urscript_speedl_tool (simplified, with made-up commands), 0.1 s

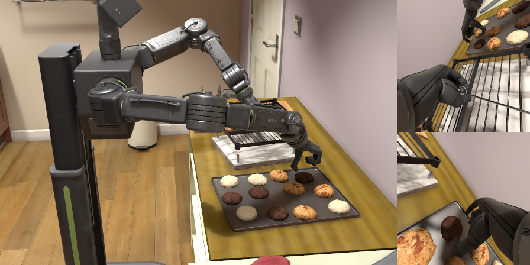R 325 646 1217, 0 100 0, 89 0 46, 39, tips 13 4 97, 13 75 98, 5 37 63, -9 34 56, -18 33 50. L 196 605 1438, 0 100 -1, -88 0 47, 10, tips 12 -29 104, 20 -50 105, 5 -51 105, -9 -36 47, -18 -34 45. Camera 1551, 0 39 92, 100 1 0

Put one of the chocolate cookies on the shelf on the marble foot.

right: speedl(in_tool([0.000, 0.000, 0.000, 0.00, 0.00, 0.00]), a=5)
right: rq_move(129)
right: set_thumb([0.000, 0.000, 0.000])
right: set_index([0.000, 0.000, 0.000])
right: set_middle([0.000, 0.000, 0.000])
right: set_ring([0.000, 0.000, 0.000])
right: set_little([0.000, 0.000, 0.000])
left: speedl(in_tool([0.003, 0.002, 0.033, 0.05, -0.01, -0.08]), a=5)
left: rq_move(255)
left: set_thumb([0.000, 0.000, 0.000])
left: set_index([0.000, 0.000, 0.000])
left: set_middle([0.000, 0.000, 0.000])
left: set_ring([0.000, 0.000, 0.000])
left: set_little([0.000, 0.000, 0.000])
